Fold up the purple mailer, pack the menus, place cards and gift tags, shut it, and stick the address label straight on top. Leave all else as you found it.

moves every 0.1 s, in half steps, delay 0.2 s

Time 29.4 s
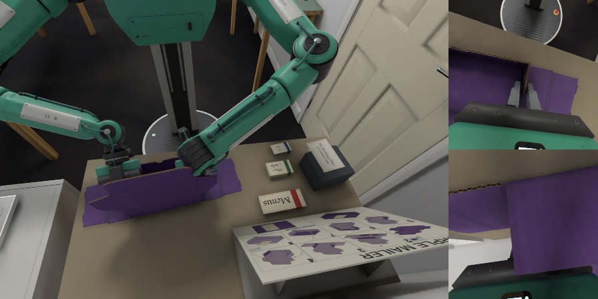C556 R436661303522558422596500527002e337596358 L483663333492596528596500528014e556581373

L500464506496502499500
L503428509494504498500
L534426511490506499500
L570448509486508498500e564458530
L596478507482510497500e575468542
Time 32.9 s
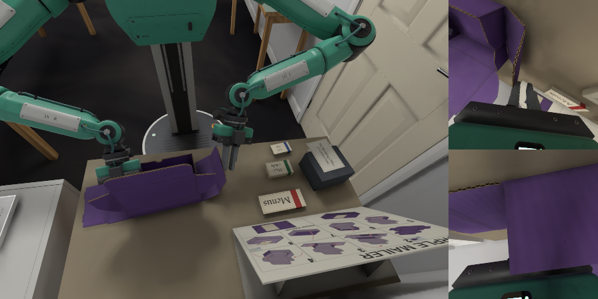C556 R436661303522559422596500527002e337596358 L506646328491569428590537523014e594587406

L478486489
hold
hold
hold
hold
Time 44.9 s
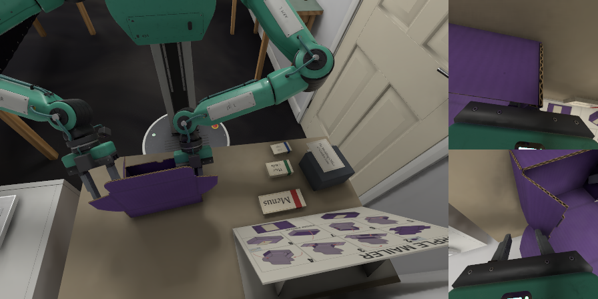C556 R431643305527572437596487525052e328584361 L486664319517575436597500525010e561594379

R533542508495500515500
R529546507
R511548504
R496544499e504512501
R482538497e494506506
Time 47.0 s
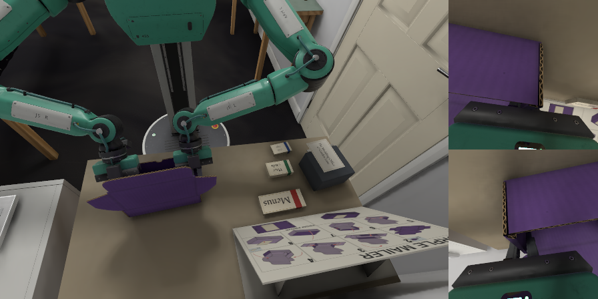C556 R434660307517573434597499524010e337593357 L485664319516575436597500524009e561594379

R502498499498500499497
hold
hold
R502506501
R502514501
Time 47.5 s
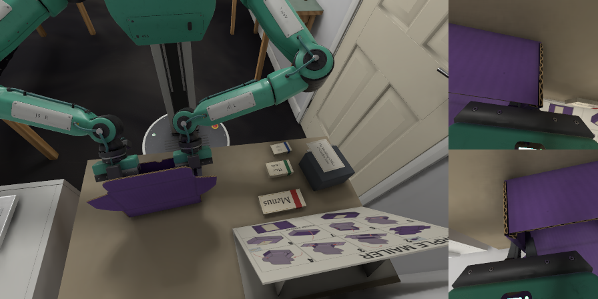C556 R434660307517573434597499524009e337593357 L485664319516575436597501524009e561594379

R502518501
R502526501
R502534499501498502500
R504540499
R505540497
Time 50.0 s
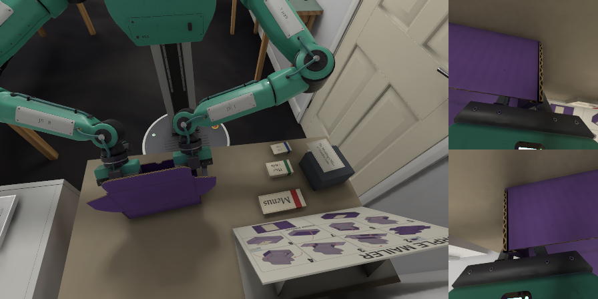C556 R434664306515575435597500523034e338595357 L485664318516576437597500524051e561593378

R501496502498498499500 L501496502496500499500
R498474508496494499500 L501470509492502498500
R491448514496490499500 L502442515495506496500
R488422519498484499500 L507418519502514494500e525448499
R487414521499480502500 L512414522508520494500e533432502
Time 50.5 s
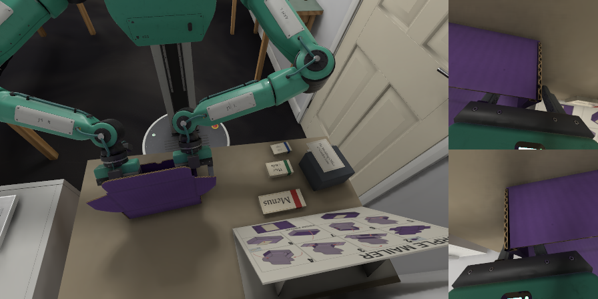C556 R434661306517574435597500526034e335593359 L486660319516574435597500523080e563591379

R489434522501474502500 L523432522512526493500
R493462523501466502500 L535462523516530490500
R495482522501464502500e468466522 L542482521516534490500
R497490522501462502500e473466519 L542488521516534490500
R497492524501462502500 L543490524516534490500
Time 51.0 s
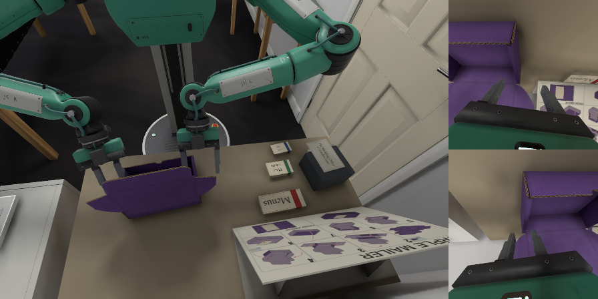C556 R431645312531574441588501548034e324582364 L491644325507579440600491501080e575576383

R494494525503464503500 L543494524516534490500
R494494525503464505500 L544494520515534492500
R495494524501462502500 L544494513515532492500
R495494524501462502500 L546496508516532490500
R494494525503462503500 L547498502516534490500
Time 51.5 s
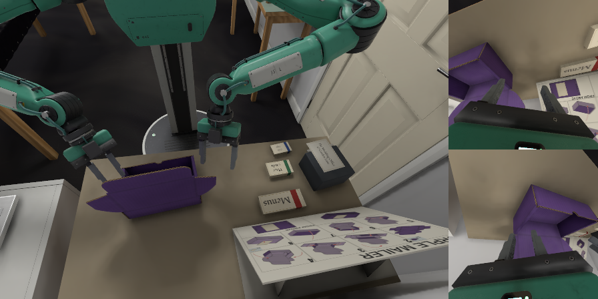C556 R429644318547577456566503575034e317574369 L502642330497587451594485468080e586566393

R495496524503462503500e496484505 L552502495516534490500e517468520
R497498524501462502500e498470499 L557504486516534490500
R501502523501462504500e505472491 L557506478516534490500
R504502522501464504500 L558510474516534490500
R506508521503464503500 L559512472514534490500
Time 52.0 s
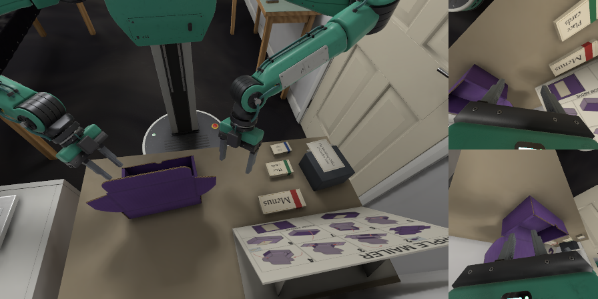C556 R428643323556578473540502592034e315569371 L514642329492593464580484442080e591560398

R506510521501462502500 L557512471514534490500
R507510519501462502500 L557510470516534490500
R506512521501462502500 L559510470516536490500
R506512521501462502500 L559510470514536490500
R509512519501462502500e522510477 L559510470514534490500
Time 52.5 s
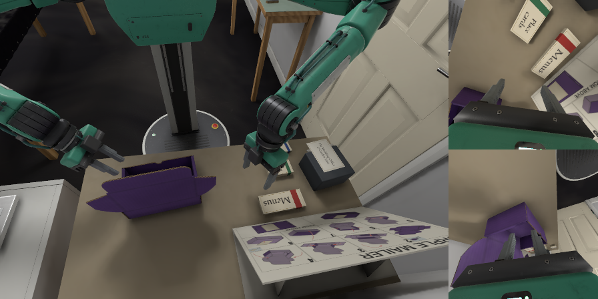C556 R429645328559580496504502600034e318568368 L531646320492598482554489417080e590560397

R515522519501470502500e530508470 L559512470514534490500
R526536518501478502500 L559518472514534490500e473514471
R531546514499486502500 L547540477511526491500e471522470
R533546510 L530556484506516494500
R520532508 L514546496503508497500
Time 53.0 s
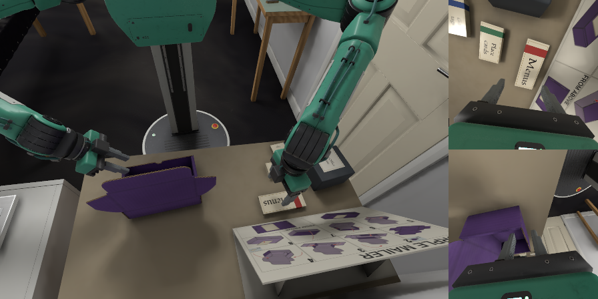C556 R433652332556582513477500597034e325571361 L547650312498600497525498403080e585563392

L506518500501504498500
hold
hold
hold
hold
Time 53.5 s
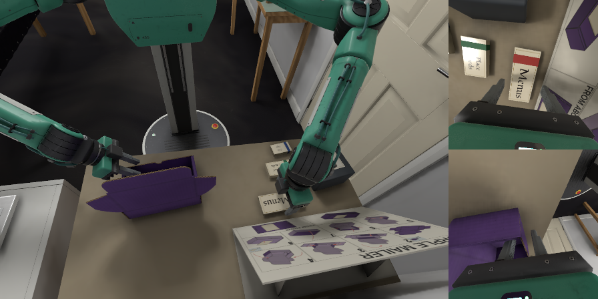C556 R437658334556582514476500597034e328573359 L550658311500600500519500402080e583567390

hold
hold
hold
R501498502500500500466 L505520506
L508540507
L506548506
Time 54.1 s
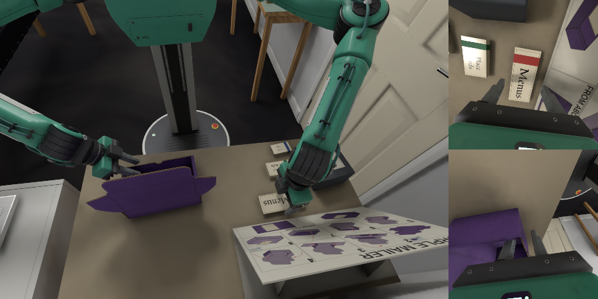C556 R437658333556582514476500597034e328573359 L550658310500600500519500402080e583567390

L503538505
L499520502
hold
hold
R499498502
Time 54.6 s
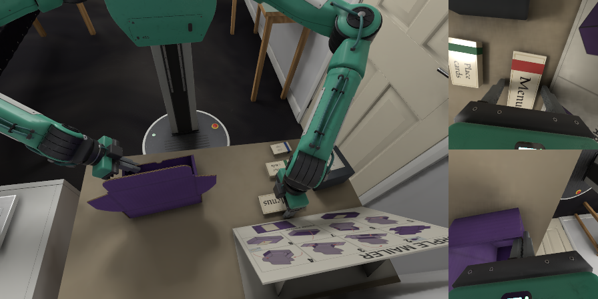C556 R437658333556582514476500597003e328573359 L551668311500600500519500402080e583572389

hold
hold
L501498504
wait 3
L499498502500500500474
hold
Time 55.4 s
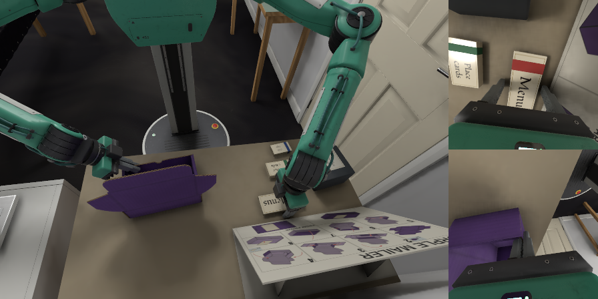C556 R437658333556582514476500597003e328574359 L551668311500600500519500402080e583572390

hold
hold
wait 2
L499472504e499482498
L496430505e507458504
L477410514
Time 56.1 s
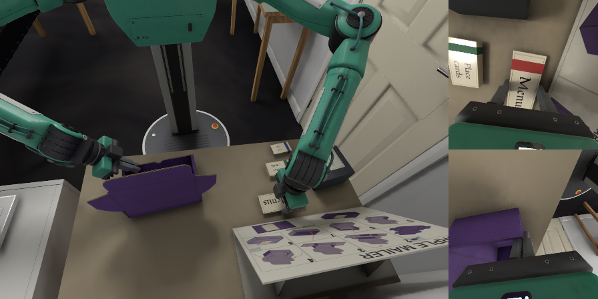C556 R437658333556582514476500597003e328573359 L551667312500600500519500402058e583571390

L442426532500498500500
L419448544
L408464549500498500500e488472490
L405470550502498501500
L404470552502496501500
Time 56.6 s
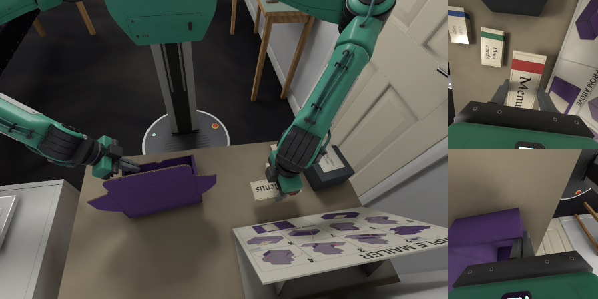C556 R437658333556582514476500597003e328573359 L538650318500600500521499402058e585560391

L403470550
L402474547e465484470
L399478536500498500500e455486463
L394484518e443494455
L391492502e430502449
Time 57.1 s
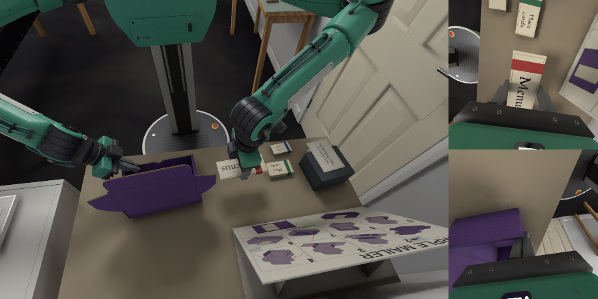C556 R437658333556582514476500597003e328574359 L515644329500600500523500403058e580556387

L391498487e418510446
L391502479499498502500e413514448
L392500477e410510453
L392500477e403516456
L392500477e401516461
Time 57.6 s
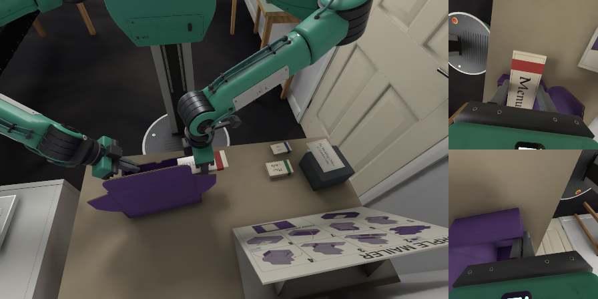C556 R437658333556582514476500597003e328573359 L486642328500600500524500403058e561556374

L408518480
L429550487
L458578493
L484594497e466562494
L500588500e476556497
